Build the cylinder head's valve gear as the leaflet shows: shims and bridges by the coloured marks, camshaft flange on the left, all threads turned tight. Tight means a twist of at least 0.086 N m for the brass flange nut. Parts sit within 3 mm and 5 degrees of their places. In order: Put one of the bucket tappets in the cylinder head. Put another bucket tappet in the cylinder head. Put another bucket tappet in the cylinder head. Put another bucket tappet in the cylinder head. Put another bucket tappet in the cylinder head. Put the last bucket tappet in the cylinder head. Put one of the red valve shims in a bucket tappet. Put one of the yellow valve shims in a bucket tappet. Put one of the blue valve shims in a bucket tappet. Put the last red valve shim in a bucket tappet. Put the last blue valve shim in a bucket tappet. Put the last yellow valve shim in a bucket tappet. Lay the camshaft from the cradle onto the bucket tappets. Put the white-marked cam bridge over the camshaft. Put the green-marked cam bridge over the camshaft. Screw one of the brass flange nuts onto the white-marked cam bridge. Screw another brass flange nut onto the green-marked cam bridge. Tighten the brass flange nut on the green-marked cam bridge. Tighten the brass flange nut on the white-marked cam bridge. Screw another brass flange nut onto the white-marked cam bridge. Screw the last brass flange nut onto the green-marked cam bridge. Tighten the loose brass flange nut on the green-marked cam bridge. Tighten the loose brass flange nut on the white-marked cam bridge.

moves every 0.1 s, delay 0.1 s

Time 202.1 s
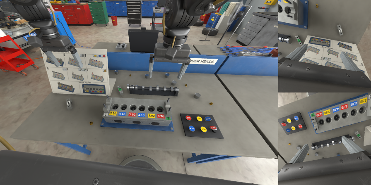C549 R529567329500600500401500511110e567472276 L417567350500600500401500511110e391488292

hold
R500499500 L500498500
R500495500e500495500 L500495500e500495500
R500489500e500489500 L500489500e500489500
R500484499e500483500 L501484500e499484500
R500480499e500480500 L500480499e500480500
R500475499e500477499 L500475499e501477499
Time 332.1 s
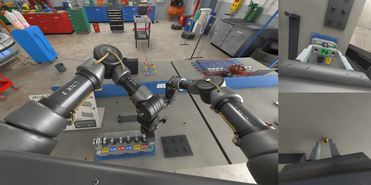C549 R562682368500600500596500527029e581577320 L519648294514599501508500400078e471551332

L499510500
L499512500
L500512500
L500512500
L500512500
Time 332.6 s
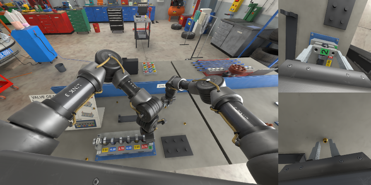C549 R562682368500600500596500527029e581577320 L519654294514599501508499400078e471556332

L500511500
L500507500
L500503500500500500514
L500501500
hold
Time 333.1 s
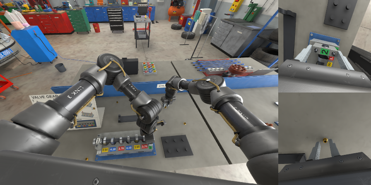C549 R562682368500600500596500527029e581577320 L519657295514599501508500400092e471559332

hold
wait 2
L500494499
L500484500
Re500501500 L498471503500495500460e498471501
L493460508498487501460
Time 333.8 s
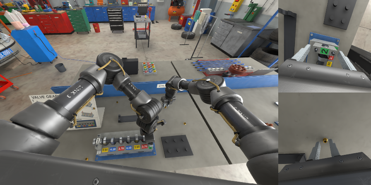C549 R562682368500600500596500527029e581577320 L519653295514599501509499400092e470554332

L487464515497477501460
L481481522495468501460
L478500527495462501470
L477510529495459501500
L477513529495459501500
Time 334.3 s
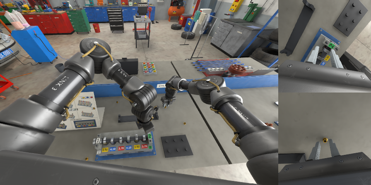C549 R562682368500600500596500527029e582577320 L511643304513599501555494416029e457547336

L478513528495459501500e467510506
L477512527495459501500e469509504
L477512527496459501500
L477513527496459501500
L478513528496460501500
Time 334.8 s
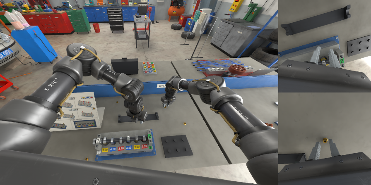C549 R562682368500600500596500527029e581577320 L500650318511599501596490474029e441553338

L478513528496459501500
L478513528496459501500
L478512528496459502500e478510498
Re499500501 L478512527497460502500e480509499
L477513527497459501500e482508498
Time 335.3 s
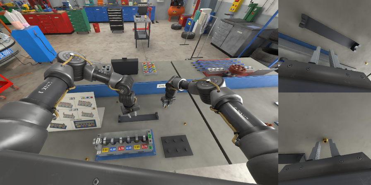C549 R562683368500600500596500527029e581578320 L489657332508600500590493544029e429560337

L477514527497459501500e481513497
L478511529498459501500e481512496
L478512528498459501500e484512496
L477514527498459501500
L478512528498460501500
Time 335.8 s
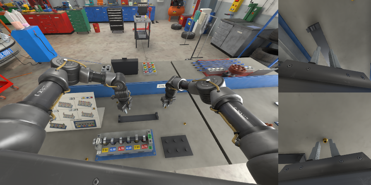C549 R562682368500600500596500527029e582577320 L477663346506600500539498592029e420565335

L478513527498459502500
L478512527498459502500
L478512527499459501500
L478512528499460501500
L477513527499460501500e500511498
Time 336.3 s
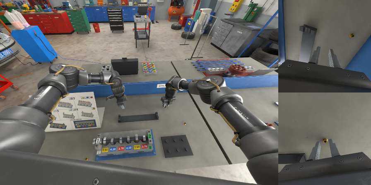C549 R562682368500600500596500527029e581577320 L466669360504600500469501595029e416572333

L477513528499459502500
L478512528500459502500
L479512528500459501500
L478512526500461501500
L480512524500464501500
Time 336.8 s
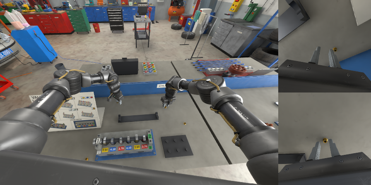C549 R562682368500600500596500527029e581577320 L454676374501600500414501551029e420579333

L484513519500471501500
L490514513500481501500
L496512506501491501500
L499506503
hold
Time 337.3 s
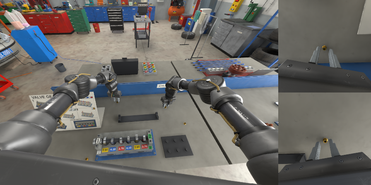C549 R562682368500600500596500527029e581577320 L449682381500600500401500517029e427584332

L499499500500500500500
hold
L500500500
hold
R500501500 L501501500
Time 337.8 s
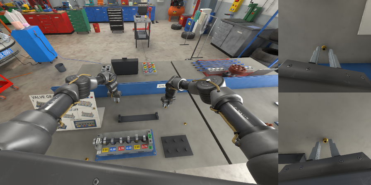C549 R562682368500600500596500527029e582577320 L449682381500600500401500516029e427584332

R501508500 L501507500
R502514500 L502513500
R502513499 L501513500
R501507500 L501507501
R500503500 L500503500
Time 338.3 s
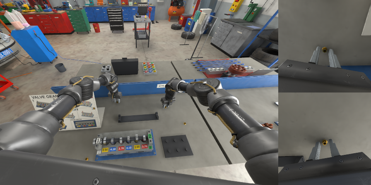C549 R563686367500600500596500527029e579581319 L449686381500600500401500517029e431587331

R499501500500500500478 L500501500500500500478
hold
hold
hold
hold
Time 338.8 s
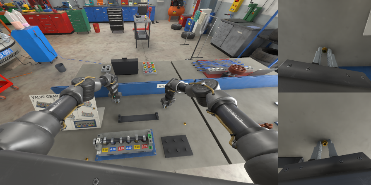C549 R563687368500600500596500527012e579581319 L449687382500600500401500517013e432587331

hold
hold
R500500499500500500495
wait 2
R500498500 L501498499
R500492500500498500500 L501490499500501500500
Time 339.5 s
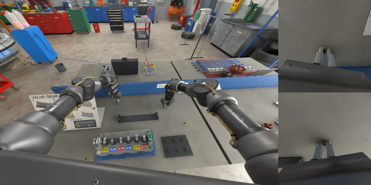C549 R563687368500600500596500527012e579581319 L449687382500600500401500517012e432587331

R500484499500493500500 L501481496500503500500
R499481497500481500500e511484502 L504471485500509500500e465478503
R498483495500468500500e510484502 L507467473500517500500e457474501
R498486495500460500500e509485501 L509468463500524500500
R497487494500457500500e507487503 L511474458499528500500
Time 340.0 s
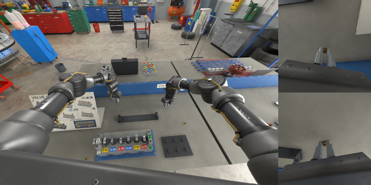C549 R562680366500600500583500556012e584573320 L451675375500600501405499532012e416578332

R498488494500456500500e508489502 L512477456499530500500
R498489495499456500500e505489501 L512478457499530500500
R498489496500459500500e506489500 L512479460499528500500
R497490495500464500500e505489501 L510482463499525500500e492480500
R498492496500473500500 L508487471499519500500e497482502
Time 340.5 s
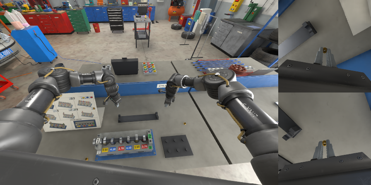C549 R561674364500600500524500597012e587568321 L457664354500600501432499573012e406570331

R499495497499481500500 L505491480499513500500e500488502
R500498499 L503496491
R500499501500497500500 L501499497499502500500
hold
hold
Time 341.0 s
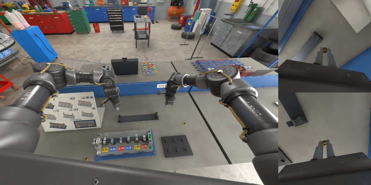C549 R561672363500600500501500600012e587565321 L459661347500600500444500583012e406566331

hold
B496500504
B484500517
B468499535
R497497496 L497498495 B455498551
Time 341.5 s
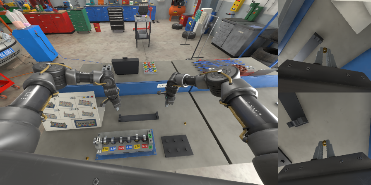C549 R560673362500600499502501600012e584565318 L458661346499600499444501583012e403566325

L494496491 B450497557
B451497553
R499497494501499500500 B460498542
B475499524
R507507508499500501500 L508504509
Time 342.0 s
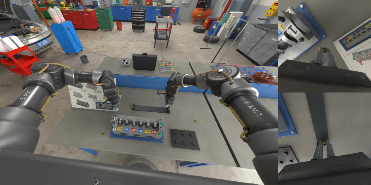C548 R561670365501600501501499600012e589566325 L459659349501600501444500583012e407567334

R507509510
hold
hold
L497496493
hold
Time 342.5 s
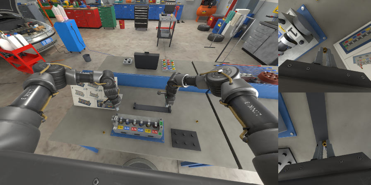C549 R561673362500600499501501600012e587565318 L459661346500600499444501583012e406566328

hold
hold
hold
hold
hold
